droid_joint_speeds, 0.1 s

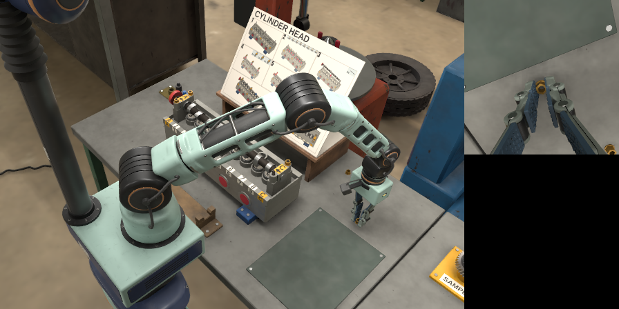R joints 31 60 11 80 -14 42 -10, 566 -234 39, 0 0 -100, 8 100 0, 13. Torso joints 427. Base. Camera -250 -600 1120, 46 53 -71, 75 -66 0

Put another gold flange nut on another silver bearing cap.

[0.17, -0.46, 0.33, 0.58, -0.33, -0.04, -1.00, 1.00, 0.000, 0.000, 0.000, 0.00]
